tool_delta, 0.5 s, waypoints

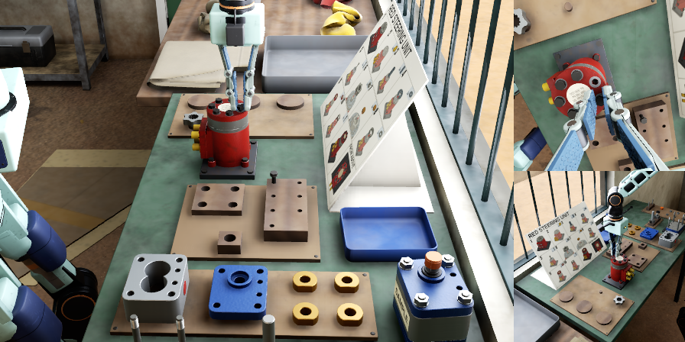R -44 558 1148, 0 100 -1, 100 0 -8, 12. Base. Camera 1527, -1 53 85, 100 2 0

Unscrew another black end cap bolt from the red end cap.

R500502500501501540515 B500500500
